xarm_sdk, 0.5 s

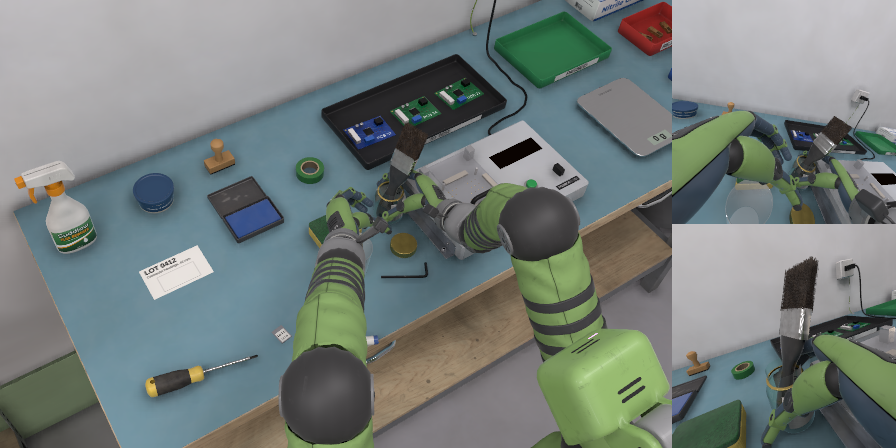R 687 -260 39, 56 50 -66, 78 -58 23, 77, tips 15 -3 145, 24 88 144, 6 90 145. L 597 -169 156, 15 -75 -65, -99 -9 -12, 45, tips 15 -11 146, 23 -71 144, 6 -71 144. Camera -82 369 1248, 51 -34 -79, -53 -85 3
right.set_servo_cartesian([687.1, -259.8, 38.5, 161.1, -46.0, 67.1])
right.set_gripper_position(556)
right.move_thumb(15.1, -3.4, 144.9)
right.move_index(23.8, 88.2, 144.1)
right.move_middle(6.1, 89.5, 144.6)
left.set_servo_cartesian([597.1, -168.7, 155.5, -169.7, -48.6, -92.5])
left.set_gripper_position(325)
left.move_thumb(14.9, -10.8, 146.4)
left.move_index(22.8, -70.8, 144.2)
left.move_middle(5.9, -71.1, 144.0)

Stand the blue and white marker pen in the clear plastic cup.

right.set_servo_cartesian([687.2, -259.8, 38.8, 161.1, -46.0, 67.1])
right.set_gripper_position(705)
right.move_thumb(15.0, -15.7, 143.4)
right.move_index(23.2, 96.7, 143.6)
right.move_middle(6.2, 96.1, 143.5)
left.set_servo_cartesian([542.1, -131.3, 132.9, -171.0, -25.9, -101.0])
left.set_gripper_position(329)
left.move_thumb(15.0, -10.2, 146.3)
left.move_index(22.8, -71.1, 144.2)
left.move_middle(5.9, -71.0, 144.1)
